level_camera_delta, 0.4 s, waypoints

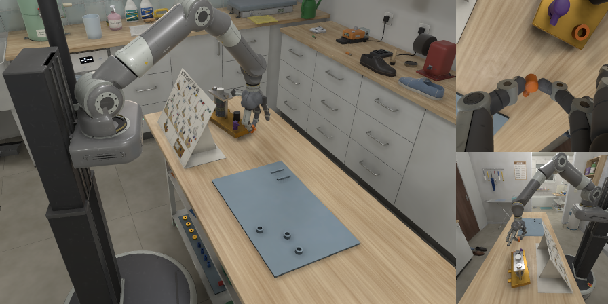R 105 834 1428, 2 100 3, 52 -4 85, 15, tips 0 -21 175, 30 106 172, 0 18 177, -30 94 176. Base. Camera 936, 0 57 82, 100 0 0

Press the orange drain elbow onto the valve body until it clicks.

R482504598501498499485t500517493i500503498m500474487r500500500 B500500500
